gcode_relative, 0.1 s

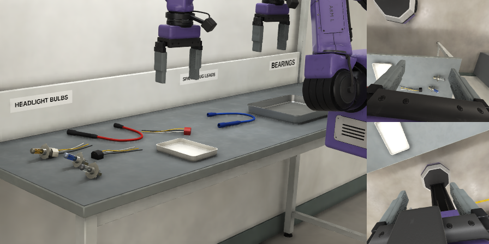R 419 71 343, 0 0 -100, 0 -100 0, 94. L 350 471 300, 0 0 -100, 0 100 0, 94. Base. Camera -767 1405 557, 74 -63 -25, -64 -76 4

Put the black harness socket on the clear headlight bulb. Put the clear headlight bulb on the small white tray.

M100 (base) 0.0 0.0 3.2
